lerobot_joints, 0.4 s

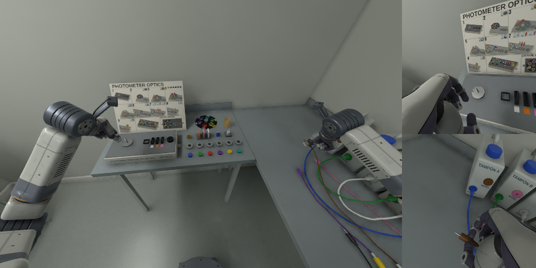R joints 32 64 -22 99 43 -92 97, 551 -491 116, 22 26 -94, 25 -95 -21, 0, tips 18 38 105, 18 58 108, 6 45 63, -10 43 56, -22 42 51. L joints 31 46 -9 124 32 -107 70, 529 340 196, 20 -22 -96, -75 -67 0, 13, tips 18 -27 106, 17 -67 108, 6 -43 74, -10 -40 66, -21 -39 60. Torso joints 713. Base. Head 0 43. Camera 133 0 580, 73 0 -68, 0 -100 0
{"right_j1.pos": 31.6, "right_j2.pos": 64.1, "right_j3.pos": -21.9, "right_j4.pos": 99.4, "right_j5.pos": 43.4, "right_j6.pos": -92.2, "right_j7.pos": 96.7, "right_grip.pos": 0, "right_thumb_x.pos": 18.2, "right_thumb_y.pos": 37.7, "right_thumb_z.pos": 105.3, "right_index_x.pos": 18.4, "right_index_y.pos": 58.1, "right_index_z.pos": 107.6, "right_middle_x.pos": 6.5, "right_middle_y.pos": 45.4, "right_middle_z.pos": 62.5, "right_ring_x.pos": -9.8, "right_ring_y.pos": 42.8, "right_ring_z.pos": 55.8, "right_little_x.pos": -21.9, "right_little_y.pos": 42.1, "right_little_z.pos": 51.0, "left_j1.pos": 30.6, "left_j2.pos": 46.1, "left_j3.pos": -8.6, "left_j4.pos": 123.6, "left_j5.pos": 32.3, "left_j6.pos": -106.5, "left_j7.pos": 69.7, "left_grip.pos": 13, "left_thumb_x.pos": 17.7, "left_thumb_y.pos": -27.3, "left_thumb_z.pos": 106.1, "left_index_x.pos": 17.2, "left_index_y.pos": -66.7, "left_index_z.pos": 108.0, "left_middle_x.pos": 6.5, "left_middle_y.pos": -43.3, "left_middle_z.pos": 73.8, "left_ring_x.pos": -9.7, "left_ring_y.pos": -40.2, "left_ring_z.pos": 65.9, "left_little_x.pos": -21.3, "left_little_y.pos": -39.3, "left_little_z.pos": 59.7, "t1.pos": 713.0, "forward.pos": 0.0, "left.pos": 0.0, "turn_left.pos": 0.0, "pan.pos": 0.0, "tilt.pos": 43.0}

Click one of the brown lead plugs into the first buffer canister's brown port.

{"right_j1.pos": 34.3, "right_j2.pos": 60.9, "right_j3.pos": -18.8, "right_j4.pos": 90.6, "right_j5.pos": 46.6, "right_j6.pos": -97.4, "right_j7.pos": 104.3, "right_grip.pos": 0, "right_thumb_x.pos": 20.9, "right_thumb_y.pos": 64.5, "right_thumb_z.pos": 83.3, "right_index_x.pos": 25.4, "right_index_y.pos": 29.8, "right_index_z.pos": 83.0, "right_middle_x.pos": 6.5, "right_middle_y.pos": 44.7, "right_middle_z.pos": 63.2, "right_ring_x.pos": -9.9, "right_ring_y.pos": 43.0, "right_ring_z.pos": 55.6, "right_little_x.pos": -21.2, "right_little_y.pos": 41.3, "right_little_z.pos": 50.8, "left_j1.pos": 30.6, "left_j2.pos": 46.1, "left_j3.pos": -8.6, "left_j4.pos": 123.6, "left_j5.pos": 32.3, "left_j6.pos": -106.5, "left_j7.pos": 69.7, "left_grip.pos": 13, "left_thumb_x.pos": 17.8, "left_thumb_y.pos": -26.7, "left_thumb_z.pos": 106.6, "left_index_x.pos": 17.1, "left_index_y.pos": -66.6, "left_index_z.pos": 107.9, "left_middle_x.pos": 6.5, "left_middle_y.pos": -43.4, "left_middle_z.pos": 73.9, "left_ring_x.pos": -9.8, "left_ring_y.pos": -41.0, "left_ring_z.pos": 66.0, "left_little_x.pos": -21.2, "left_little_y.pos": -39.3, "left_little_z.pos": 59.7, "t1.pos": 713.0, "forward.pos": -0.2, "left.pos": 0.0, "turn_left.pos": 0.0, "pan.pos": 0.0, "tilt.pos": 43.0}
